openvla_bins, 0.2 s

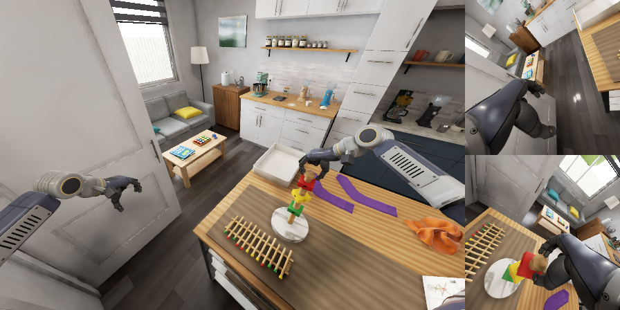R 313 76 622, 0 80 60, -72 -42 56, 43, tips 15 18 124, 24 76 125, 6 76 125, -10 40 65, -22 39 57. L -400 169 602, -3 78 62, -20 60 -77, 74, tips 15 -2 124, 24 -91 125, 7 -91 126, -10 -40 66, -21 -39 60. Base. Head 0 37. Camera 1711, 0 -79 -61

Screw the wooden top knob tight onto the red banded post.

128 128 128 127 64 79 116 128 128 128 128 128 128 128 128 128 128 128 128 128 128 129 128 128 128 128 128 128 196 128 128 128 128 128 128 128 128 128 128 128 128 128 128 128 128 128 128 128 128
